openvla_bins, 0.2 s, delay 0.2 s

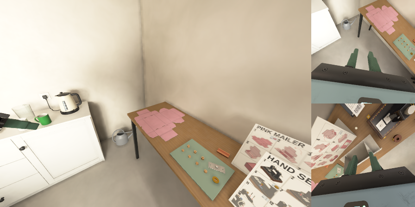R 721 245 162, -1 90 44, 4 44 -89, 35. L -408 69 332, 18 35 92, 97 11 -23, 30. Base. Camera 1464, 0 -89 -45

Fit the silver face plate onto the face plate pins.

128 128 128 128 128 128 81 128 128 128 128 128 128 69 120 145 138
